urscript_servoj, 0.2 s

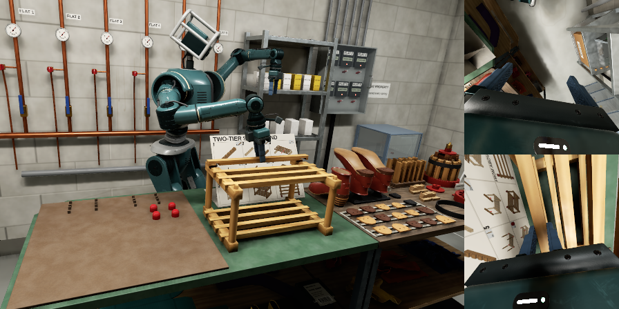R joints 68 62 -58 91 -97 90 -16, 514 -354 233, 17 15 -97, 66 -75 0, 21. L joints -18 126 35 103 126 -93 31, 390 334 417, 0 0 -100, 0 100 0, 110. Torso joints 446. Base. Camera 771 -1481 578, -30 91 -28, 94 33 7
servoj([1.1932, 1.0750, -1.0074, 1.5915, -1.6882, 1.5759, -0.2708]) # right
rq_move(206) # right
servoj([-0.3117, 2.1989, 0.6034, 1.8021, 2.1980, -1.6215, 0.5377]) # left
rq_move(0) # left
set_torso([0.446])
set_base([0.000, 0.000, 0.0000])

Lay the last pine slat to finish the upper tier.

servoj([1.1927, 1.0744, -1.0079, 1.5898, -1.6887, 1.5751, -0.2706]) # right
rq_move(255) # right
